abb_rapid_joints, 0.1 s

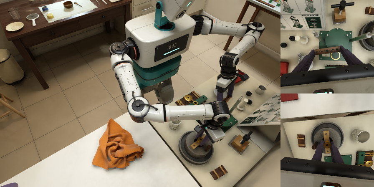R joints 83 17 -78 75 -99 97 157, 531 -76 111, 0 0 -100, -98 19 0, 26. L joints 92 49 -90 126 -107 90 89, 436 189 129, 30 6 -95, 20 -98 0, 99. Torso joints 304. Base. Camera 665 -513 923, -51 33 -79, 53 85 1
T_ROB_R: MoveAbsJ [82.9,17.2,-78.4,75.2,-99.2,97.3,157.4], vmax, fine, tool0;
T_ROB_R: g_MoveTo 26.3;
T_ROB_L: MoveAbsJ [91.8,48.7,-90.5,125.6,-106.6,89.5,88.5], vmax, fine, tool0;
T_ROB_L: g_MoveTo 98.7;
Set_torso [303.9];
Set_base [0.0,0.0,0.0];

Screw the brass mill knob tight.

T_ROB_R: MoveAbsJ [82.9,17.2,-78.4,75.4,-99.2,97.3,157.6], vmax, fine, tool0;
T_ROB_R: g_MoveTo 40.3;
T_ROB_L: MoveAbsJ [91.8,48.8,-90.5,125.7,-106.6,89.6,88.6], vmax, fine, tool0;
T_ROB_L: g_MoveTo 89.0;
Set_base [-0.1,0.0,0.0];
